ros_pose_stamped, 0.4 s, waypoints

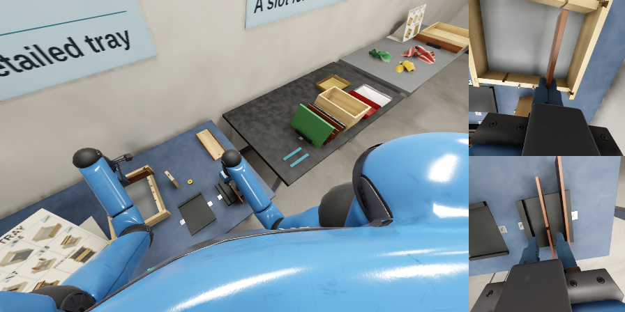R 402 -100 131, 5 2 -100, 28 -96 0, 32. L 529 373 179, 7 3 -100, 97 23 7, 5. Base. Camera 97 -20 855, 51 -17 -84, -31 -95 0
right_pose: {position: {x: 0.4023, y: -0.1003, z: 0.1315}, orientation: {x: -0.990, y: -0.142, z: -0.024, w: 0.004}}
right_gripper: {position: 0.0321}
left_pose: {position: {x: 0.5292, y: 0.3730, z: 0.1792}, orientation: {x: 0.619, y: 0.785, z: 0.033, w: 0.017}}
left_gripper: {position: 0.0052}
base: {forward: 0.0000, left: 0.0000, turn_left: 0.000}

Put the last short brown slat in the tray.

right_pose: {position: {x: 0.4019, y: -0.1008, z: 0.1315}, orientation: {x: -0.990, y: -0.142, z: -0.024, w: 0.004}}
left_pose: {position: {x: 0.5319, y: 0.3820, z: 0.1790}, orientation: {x: 0.607, y: 0.794, z: 0.032, w: 0.014}}
left_gripper: {position: 0.0004}
